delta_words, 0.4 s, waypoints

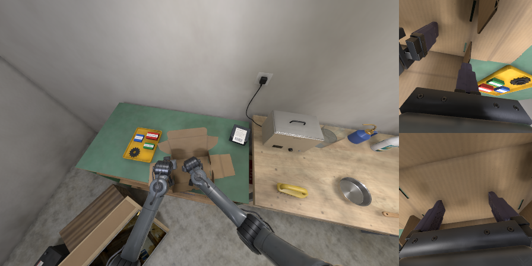R -44 858 253, -3 98 21, -99 0 -14, 94. L -176 788 265, -6 90 43, -99 0 -13, 0. Base. Camera 875, 0 85 52, 100 0 0

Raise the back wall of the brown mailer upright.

R right 5 up 7 near 8 tipaway 0 L left 1 down 5 tipaway 0 B500500500
